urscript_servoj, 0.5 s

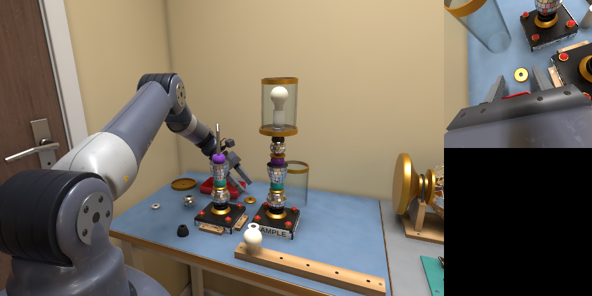R joints -14 76 40 -44 80 -61, 677 -2 57, 1 -71 -71, -100 0 -1, 60. Torso joints 461. Base. Camera -122 -348 458, 84 45 -29, 46 -89 -4
servoj([-0.2467, 1.3274, 0.7067, -0.7736, 1.3997, -1.0670])
rq_move(115)
set_torso([0.461])
set_base([0.000, 0.000, 0.0000])

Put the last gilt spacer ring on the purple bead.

servoj([-0.2201, 1.3907, 0.7085, -0.7923, 1.3374, -1.0375])
rq_move(114)
